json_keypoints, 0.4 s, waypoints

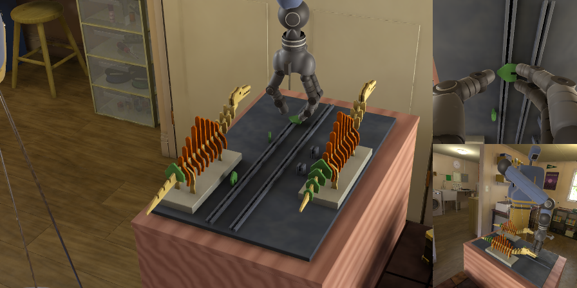R 862 -100 51, 1 -1 -100, 72 -69 2, 35, tips 0 -29 176, 15 28 178, -15 28 178. Base. Camera 284 -1552 927, 20 82 -53, 96 -27 -5
{"arm": {"points": [860.3, -98.3, 170.8, 841.9, -81.1, 50.3, 881.5, -119.0, 51.3], "thumb": [0.0, -29.2, 176.2], "index": [15.2, 27.9, 178.3], "middle": [-15.2, 28.4, 177.8]}, "base": [0.0, 0.0, 0.000]}

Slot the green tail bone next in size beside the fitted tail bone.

{"arm": {"points": [859.9, -98.5, 157.6, 841.4, -81.2, 37.1, 881.3, -119.3, 38.1], "thumb": [0.0, -29.5, 176.3], "index": [15.2, 28.1, 177.6], "middle": [-15.2, 28.6, 177.8]}}
